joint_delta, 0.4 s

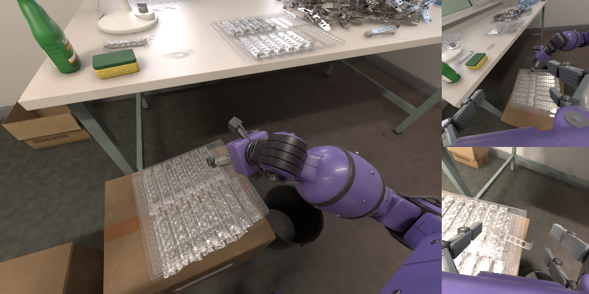R joints 49 53 -15 141 -158 84 44, 594 -140 545, 67 16 -73, 22 -98 -2, 128. L joints 33 67 57 138 -67 77 -11, 492 208 833, 46 -74 -49, -86 -52 -3, 128. Torso joints 88. Camera 285 -22 983, 59 -18 -78, -29 -96 0

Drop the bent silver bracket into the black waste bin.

R486476468444456442486500
